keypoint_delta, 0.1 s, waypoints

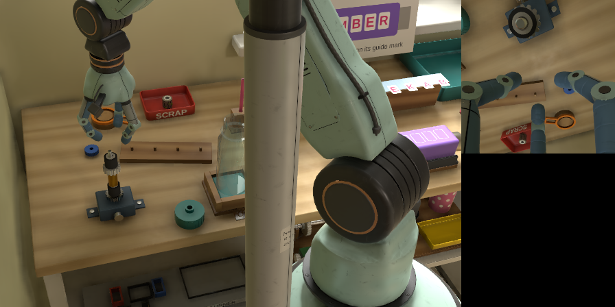R -190 748 908, -1 100 -1, -80 0 59, 44, tips 0 -30 147, 26 15 147, -26 15 147. Base. Camera 889, 3 66 75, 100 -5 0

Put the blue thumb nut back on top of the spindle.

R447561574502500499496499506t500500500i500500500m499500500 B500500500
